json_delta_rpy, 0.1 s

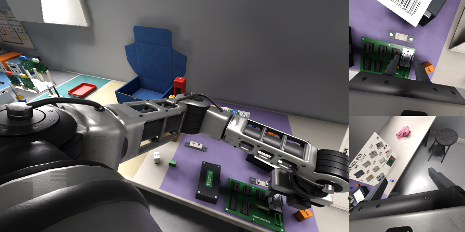R 377 -404 1278, 62 -25 -74, -37 -93 0, 110. L 457 13 874, 19 10 -98, 46 -89 0, 40. Base. Head 48 40. Camera 97 63 1344, 51 57 -64, 75 -67 0

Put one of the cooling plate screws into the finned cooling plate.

{"left": {"position": {"x": -0.7, "y": 8.8, "z": 7.6}, "rotation": {"roll": -0.8, "pitch": -0.1, "yaw": -1.8}}}
